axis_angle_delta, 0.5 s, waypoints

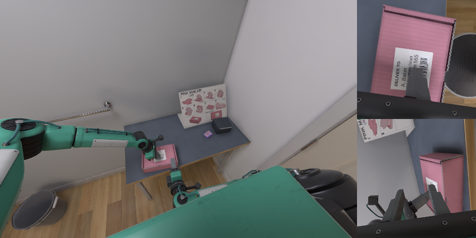R 397 -89 927, 94 -11 -34, -34 4 -94, 44. L 508 -24 858, -5 -34 -94, -99 13 0, 0. Base. Camera 130 -27 1557, 66 -23 -72, -33 -94 0

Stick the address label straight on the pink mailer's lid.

right position: -0.3 -0.8 0.3; rotation: -0.31 -0.25 -0.92 0.4
left position: 0.1 0.1 0.3; rotation: -0.74 0.67 -0.04 0.5
base: 0.0 0.0 0.0
